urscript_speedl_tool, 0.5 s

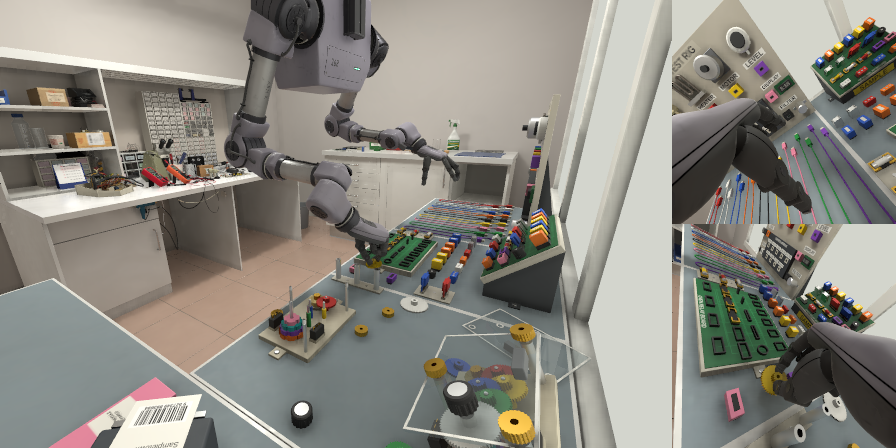R 97 339 727, 12 98 13, 97 -15 20, 0, tips 14 35 124, 21 57 125, 5 44 64, -12 41 57, -27 39 52. L 381 201 1116, 20 97 -13, -81 24 53, 96, tips 15 12 123, 26 -105 124, 5 -106 125, -16 -106 122, -40 -102 103. Base. Camera 391, 0 31 95, 100 1 0

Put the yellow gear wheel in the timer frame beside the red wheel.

speedl(in_tool([-0.051, -0.047, -0.102, 0.02, -0.07, 0.37]), a=5) # right
rq_move(255) # right
set_thumb([0.000, 0.000, 0.000]) # right
set_index([0.000, 0.000, 0.000]) # right
set_middle([0.000, 0.002, -0.002]) # right
set_ring([0.000, 0.003, -0.003]) # right
set_little([0.000, 0.000, 0.000]) # right
speedl(in_tool([0.000, 0.000, 0.000, 0.00, 0.00, 0.00]), a=5) # left
rq_move(0) # left
set_thumb([0.000, 0.000, 0.000]) # left
set_index([0.000, 0.000, 0.000]) # left
set_middle([0.000, 0.000, 0.000]) # left
set_ring([0.000, 0.000, 0.000]) # left
set_little([0.000, 0.000, 0.000]) # left
set_base([0.000, 0.000, 0.000])
